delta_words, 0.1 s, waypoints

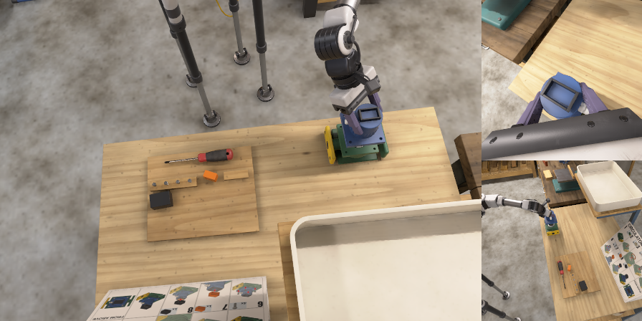R 233 826 390, 44 79 -43, -69 -1 -72, 67. Base. Camera 995, -9 94 33, 100 9 0

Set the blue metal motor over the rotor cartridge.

R away 2 tipaway 0 close 10 B500500500
